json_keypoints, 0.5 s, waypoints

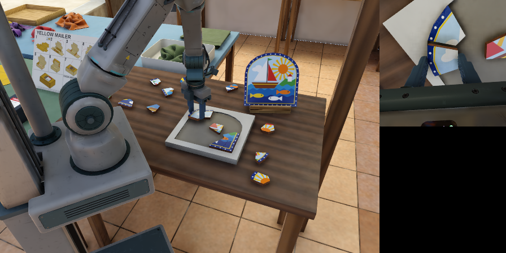R 435 172 49, 1 1 -100, 32 -95 0, 49. Base. Camera 65 -648 690, 30 73 -62, 91 -41 -3
{"arm": {"points": [433.6, 171.4, 169.2, 424.3, 205.0, 49.4, 446.1, 139.7, 49.2]}, "base": [0.0, 0.0, 0.000]}

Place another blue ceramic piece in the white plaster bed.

{"arm": {"points": [435.6, 175.0, 156.5, 427.9, 203.5, 36.6, 446.3, 148.3, 36.5]}, "base": [0.1, 0.0, 0.000]}
